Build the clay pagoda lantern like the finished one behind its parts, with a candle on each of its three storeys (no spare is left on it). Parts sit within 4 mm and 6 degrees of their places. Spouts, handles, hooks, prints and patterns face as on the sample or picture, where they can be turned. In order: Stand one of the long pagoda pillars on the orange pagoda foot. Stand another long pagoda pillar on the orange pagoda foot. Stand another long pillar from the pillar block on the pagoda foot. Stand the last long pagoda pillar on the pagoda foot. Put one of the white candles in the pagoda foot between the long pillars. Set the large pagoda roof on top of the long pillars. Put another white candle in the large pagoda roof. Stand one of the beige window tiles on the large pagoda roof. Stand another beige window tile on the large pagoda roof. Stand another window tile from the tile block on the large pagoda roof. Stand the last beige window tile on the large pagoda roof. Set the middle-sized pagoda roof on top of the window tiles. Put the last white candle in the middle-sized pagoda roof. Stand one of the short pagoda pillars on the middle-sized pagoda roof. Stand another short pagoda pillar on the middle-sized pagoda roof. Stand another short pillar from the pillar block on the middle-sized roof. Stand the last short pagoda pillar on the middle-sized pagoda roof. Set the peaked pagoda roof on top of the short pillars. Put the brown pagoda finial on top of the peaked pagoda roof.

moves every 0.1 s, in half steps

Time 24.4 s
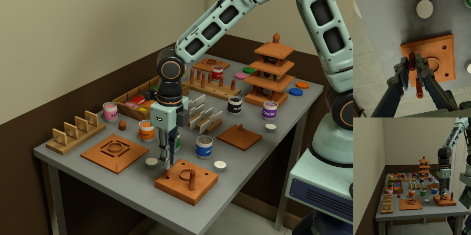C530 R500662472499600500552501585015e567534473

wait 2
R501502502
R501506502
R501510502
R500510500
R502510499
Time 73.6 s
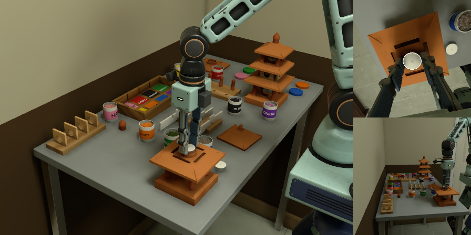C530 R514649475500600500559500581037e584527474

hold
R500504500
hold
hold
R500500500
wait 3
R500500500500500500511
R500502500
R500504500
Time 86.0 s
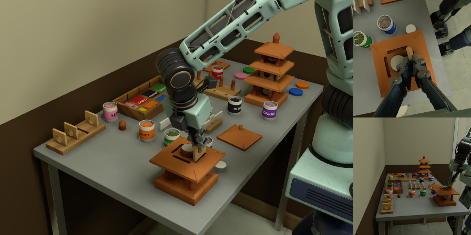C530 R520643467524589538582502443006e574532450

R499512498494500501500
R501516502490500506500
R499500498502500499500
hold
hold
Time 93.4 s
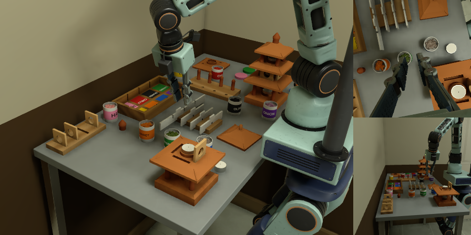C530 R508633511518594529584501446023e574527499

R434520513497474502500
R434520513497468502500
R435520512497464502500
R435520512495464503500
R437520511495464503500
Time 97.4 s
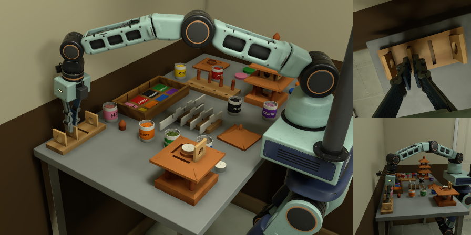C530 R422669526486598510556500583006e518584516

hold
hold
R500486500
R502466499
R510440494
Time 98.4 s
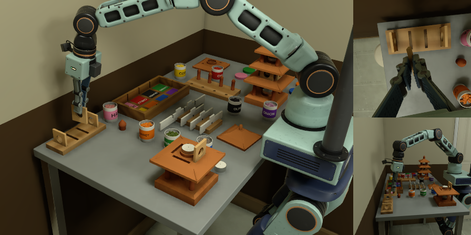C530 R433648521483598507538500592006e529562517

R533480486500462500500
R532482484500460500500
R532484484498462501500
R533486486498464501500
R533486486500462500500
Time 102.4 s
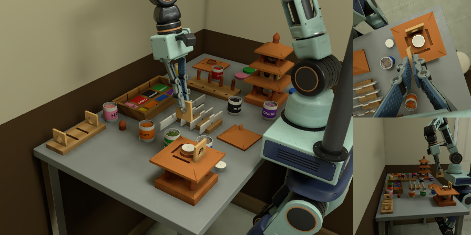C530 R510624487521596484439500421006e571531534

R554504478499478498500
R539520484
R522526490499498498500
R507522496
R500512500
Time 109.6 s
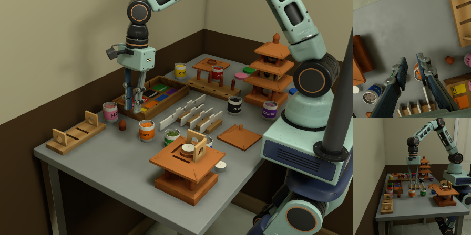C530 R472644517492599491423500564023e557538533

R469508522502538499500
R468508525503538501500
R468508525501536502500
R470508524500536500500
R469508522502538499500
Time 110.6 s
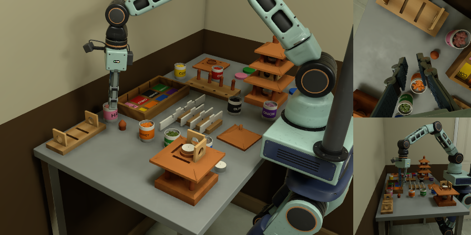C530 R455648530490600499484500599023e544547530

R470508524500538500500
R468508525500538500500
R469508522500536500500
R469508522502538499500
R470508524502538499500
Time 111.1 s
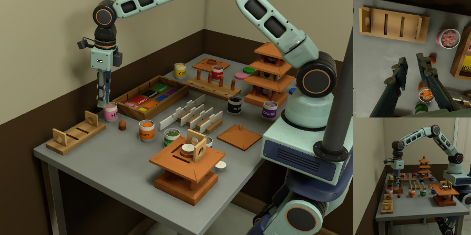C530 R447650536491600502517500599023e537554528

R469510522500536500500
R467510523500536500500
R465512527500536500500
R463522528500532500500
R463530528500526500500
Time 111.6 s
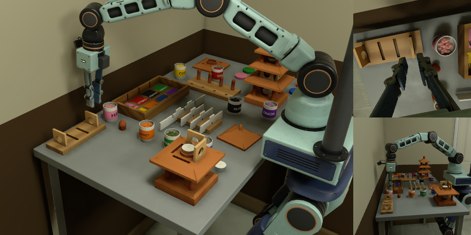C530 R437655544493600504551500586023e528566528

R474528519501516502500
R489522509
R497510502
hold
R498500501500500500500
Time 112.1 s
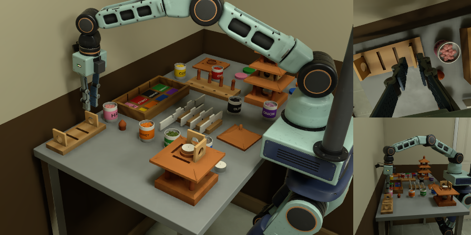C530 R434659546492600505555500584023e525573528

R500500500
hold
R500502500
R501512502
R503526501
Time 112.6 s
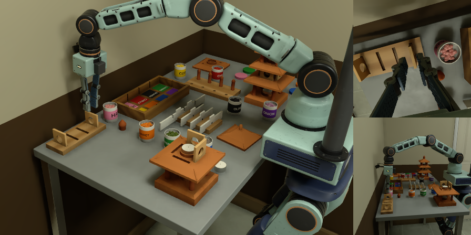C530 R435660546492600505555500584023e524573528

R503538501
R501542502500502500500
R501534502
R500522500500500500477
R500508500
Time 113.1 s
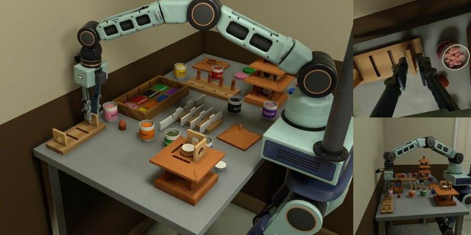C530 R435669546493600505555500583020e523576529

R500504500
hold
hold
hold
hold
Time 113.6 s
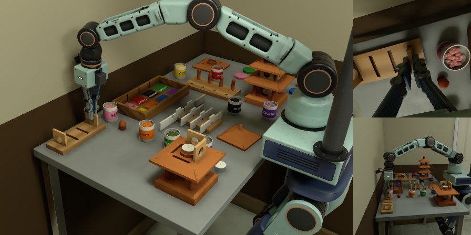C530 R435669546493600505555500583006e523576529

Re502500508
hold
Re503504517
R500496500
R500482500
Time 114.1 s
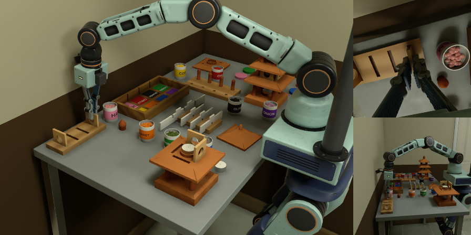C530 R435669546493600505555500583006e524576532

R501460497
R508434491
R519418480
R534416462
R550426446502500499500
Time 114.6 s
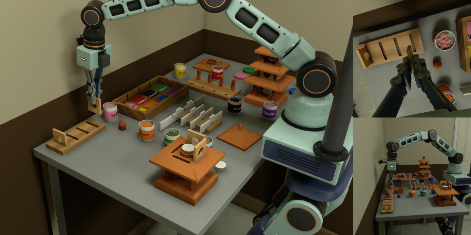C530 R439652542492600505555500583006e530564529

R562440435503500501500
R569452428501500502500
R575464425501500502500
R575472422501502502500
R574480421503502501500
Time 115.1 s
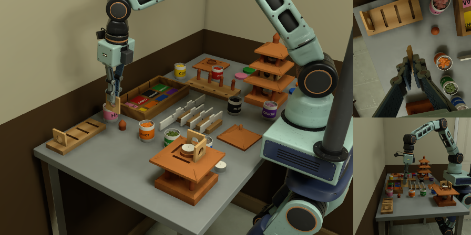C530 R460639520489599507556500583006e548542520

R576484420503500501500
R578484419501500502500
R577484421501500502500
R576484420501500502500
R576486420503502501500
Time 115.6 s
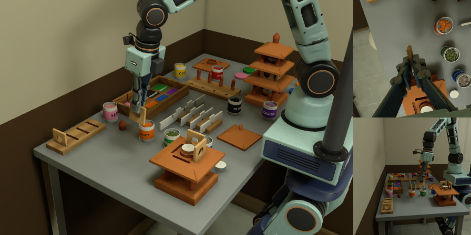C530 R480635498486598510556500583006e566530510

R576486420503502501500
R576486420501500502500
R577486421501500502500
R576490420501500502500
R573500422503500501500
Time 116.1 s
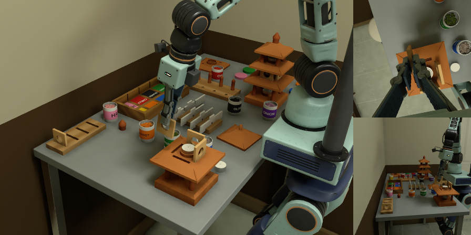C530 R501632476483598512557500582006e582525505

R568516429
R548536452
R528546472
R511540487
R502524496
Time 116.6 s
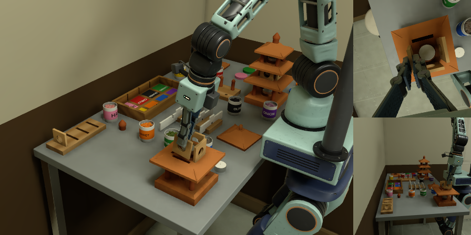C530 R510641466483598512557499582006e582525501

R500512500
hold
R500500500
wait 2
R498502501
R497504499
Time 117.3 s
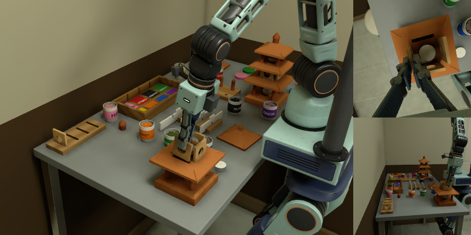C530 R510642466483598512556500583006e581525501

R497506499
R500506500
R501504502
hold
R502504503
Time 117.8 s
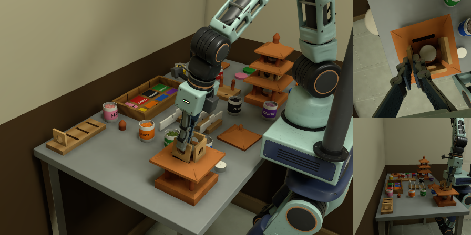C530 R510643466483598512556500583006e580525501

R504504502
R504506500
R501506497498500497500
R500506500496500493500
R495508503494500490500
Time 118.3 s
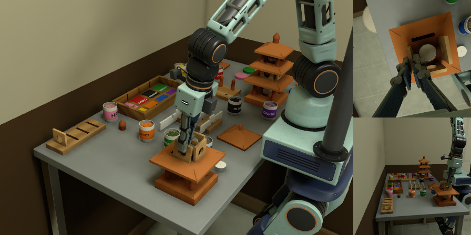C530 R510644466485598510557500583006e579526501

R495508503494500490500
R493508504494502490500
R495504503493500492500
R497504502
hold
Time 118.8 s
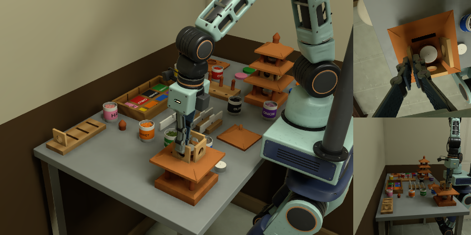C530 R509645467493600505557500582006e575527502

hold
hold
R500500500
hold
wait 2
R500500500500500500514
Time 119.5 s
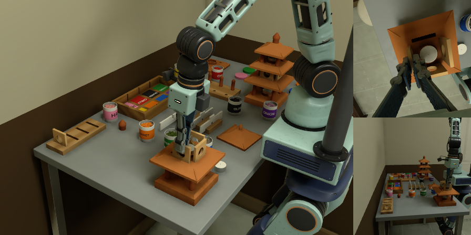C530 R509645467493600505556500583006e575527502

R500502500
hold
R499502498
hold
hold
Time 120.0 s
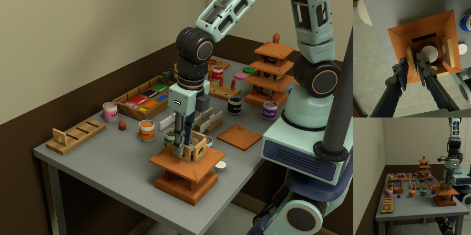C530 R509646467493600505556500583020e575527502

hold
hold
hold
R500484500
R497468502
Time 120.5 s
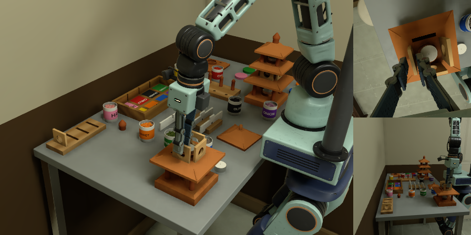C530 R509643467493600505556500583020e575527503

R486450508
R470442517500500500503
R445456529
R422480540503500501500
R405504547504500502500
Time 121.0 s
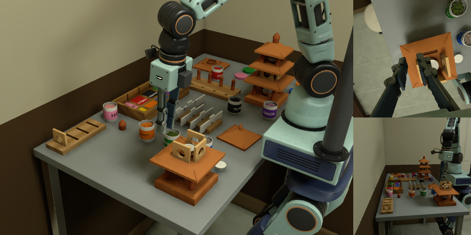C530 R495633474493600506556499583023e574527504

R402518551503500505500
R404526550504500507500
R406530549504500507500
R405534547504498507500
R404534550504498507500
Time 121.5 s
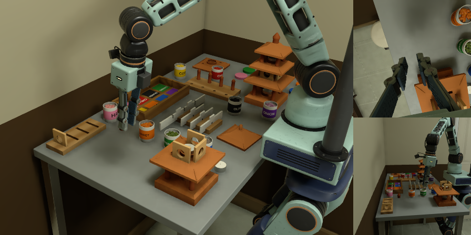C530 R472640487489599509556499583023e555536506

R408534548502500508500
R404534550502500508500
R405532547504498507500
R405532547504498507500
R407532546504500507500
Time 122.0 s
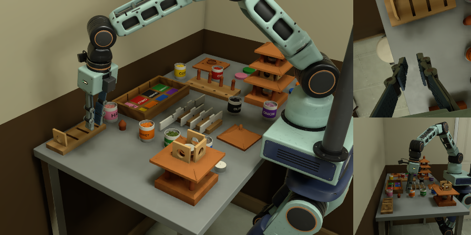C530 R444649501484598512556499583023e538550509

R408534548502500508500
R407534546502500508500
R409530547502500508500
R421526538504498507500
R436522530
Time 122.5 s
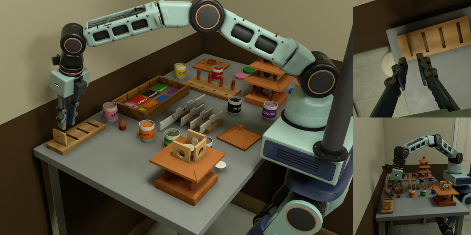C530 R421657513480597514555499583023e522573511

R455514519
R473510513
R487504505
hold
hold
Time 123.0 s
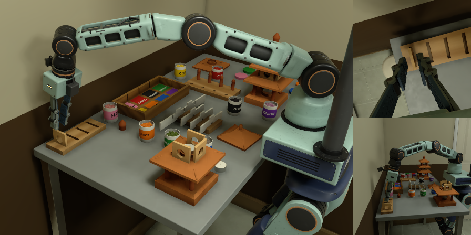C530 R416659516479597515555500583023e518584511

hold
R499512498
R499526498
R499538498498500501500
R499542498
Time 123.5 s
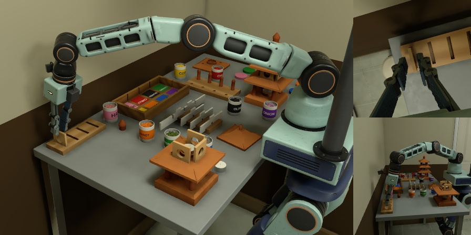C530 R416665515478597514555500583023e517585511

R500534500
R500522500500500500477
R500508500
R500502500
hold
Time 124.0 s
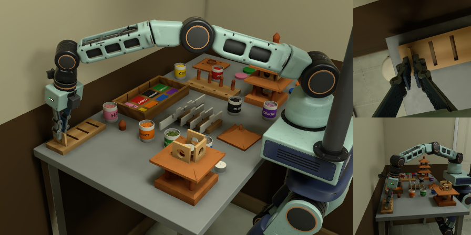C530 R415669515478597514555500583007e517587511

R500500500
hold
hold
R500484500
R502464499
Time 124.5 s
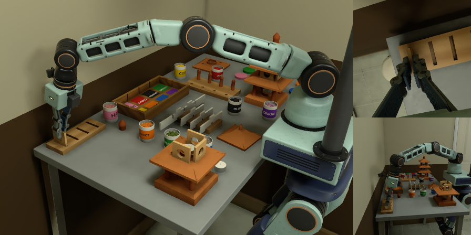C530 R415667515478597514555500583006e517586511

R513438499
R529422498
R538422499
R540436498
R530458499
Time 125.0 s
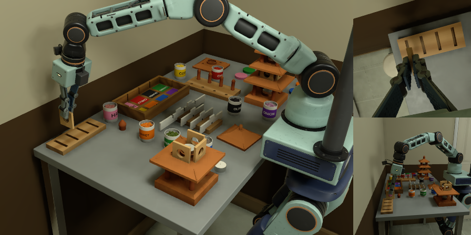C530 R424649515477596514555501584006e525568512

R519476501
R509492500
hold
R500500500
hold
hold
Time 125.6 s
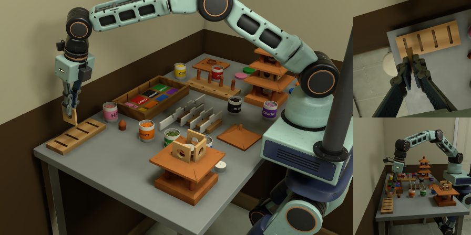C530 R426647515478597514555500583006e527565512

B500497500
B499493500
B498488500
B498482500
B498477500
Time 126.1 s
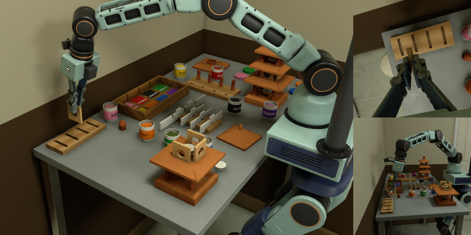C530 R429647519478597514555500583006e530565516

B498474500
B497471500
B496468500
B496465500
B496464500
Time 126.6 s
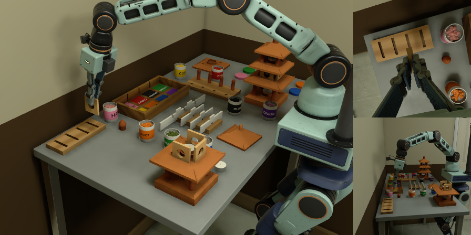C530 R439647531478597514555500583006e541565529

B496463500
B496464500
B497465499
B497466499
B497468500
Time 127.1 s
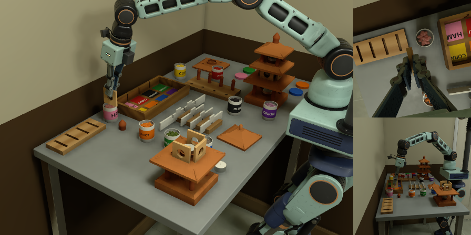C530 R453647548478597514555500583006e553565544

B497471500
B497475500
B497478500
B498483500
B499488500
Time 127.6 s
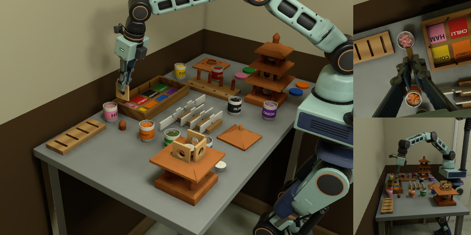C530 R461646557478597514555501583006e562565554

B500493500
hold
hold
hold
hold
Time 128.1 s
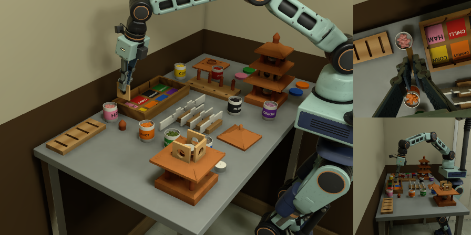C530 R462647558478597514555500583006e563565555

hold
R507496489500498500500
R516490472500494500500
R527482455501484502500
R534480443501474502500
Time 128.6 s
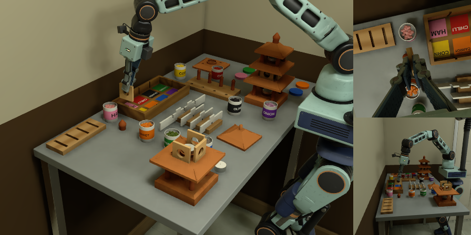C530 R466644551476596513548500588006e566560554

R538480441501466502500
R536480442500462500500
R533480444500462500500
R533482444501462502500
R535482445501462502500
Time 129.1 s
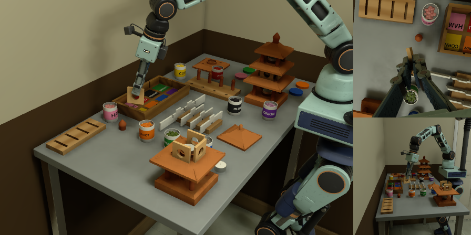C530 R475639535471596505515500599006e576549553

R535480445499462503500
R533480444499462503500
R534480443498462501500
R534480443498462501500
R534482446499464503500
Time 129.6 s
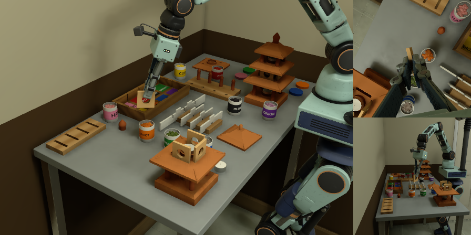C530 R485634520469595494479500598006e583542554

R533480444499464503500
R534480443498462501500
R534480443498462501500
R534482443498462501500
R534482443498462501500
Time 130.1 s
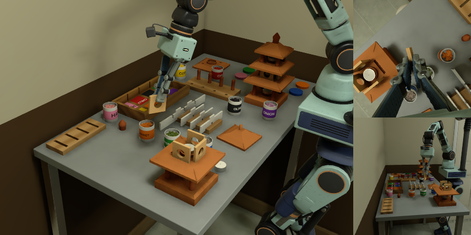C530 R493629506471594484449500586006e588538555

R534482446497462502500
R534480446497462502500
R536480442497462502500
R537482440498466501500
R539486439498472501500
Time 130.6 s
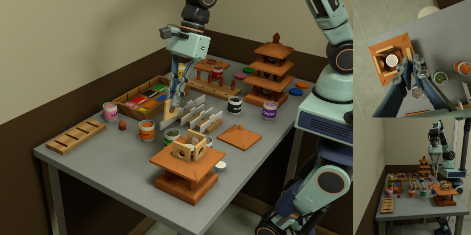C530 R504624489478593472421500561006e589537556

R534502446498482501500
R526518460
R513526479
R503524494
R500514500
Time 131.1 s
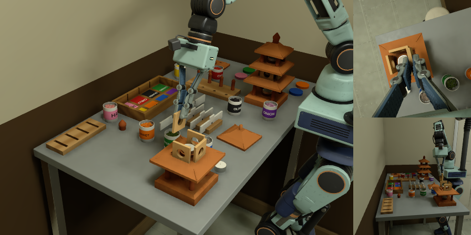C530 R508629482479593471418500557006e589538554

hold
hold
hold
hold
R498516501
R498534501501498502500
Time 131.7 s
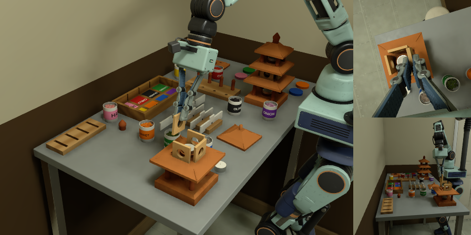C530 R508631482479593471418500557006e588538554

R498548501
R501552502e481514506
R501542502e483512507
R499526503e492508502
R500510500
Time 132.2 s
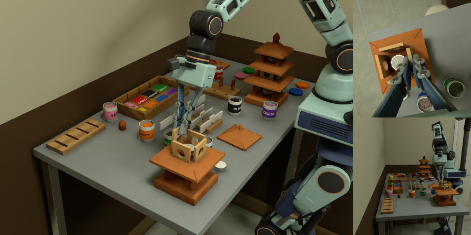C530 R508641482479593471417499556006e584541554

hold
R500500500
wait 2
R500504500498500501500
R500508500
R500508500
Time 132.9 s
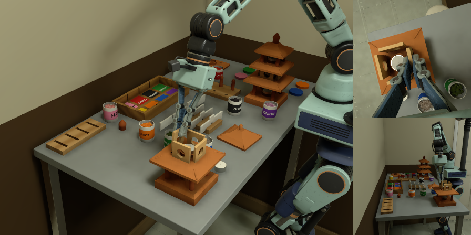C530 R508643482478593470417499556006e584542554

R498506501
hold
R498502501
R498502504
hold
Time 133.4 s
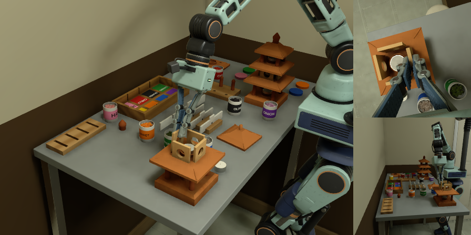C530 R507643482479593470417499556006e583542555

R500504504
R504506502503500498500
R503506501507502496500
R498506497510502494500
R497508495512500493500
